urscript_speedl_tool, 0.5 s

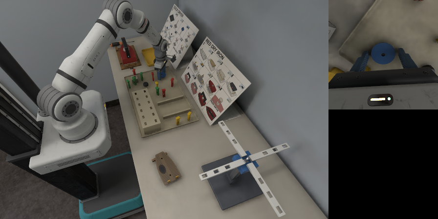R -46 790 929, -1 100 0, -36 -1 -93, 73. Base. Camera 811, -3 78 62, 100 4 0

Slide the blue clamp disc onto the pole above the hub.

speedl(in_tool([0.000, 0.000, -0.001, 0.00, 0.00, 0.00]), a=5)
rq_move(178)
set_base([0.000, 0.000, 0.000])
